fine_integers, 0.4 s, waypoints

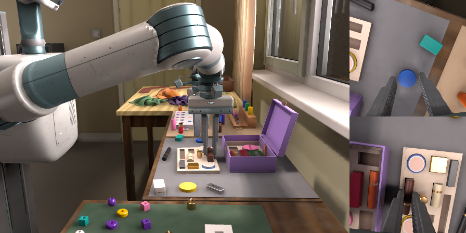R 562 -18 767, 0 0 -100, -100 5 0, 15. L 549 176 757, 0 0 -100, -41 91 0, 45. Base. Camera 466 -917 1091, -1 97 -23, 100 1 -2
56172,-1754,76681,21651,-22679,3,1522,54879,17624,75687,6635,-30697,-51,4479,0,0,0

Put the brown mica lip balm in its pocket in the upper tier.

56082,-1510,76386,22117,-22308,-62,1,54857,17617,75714,6636,-30700,-48,4479,11,9,1
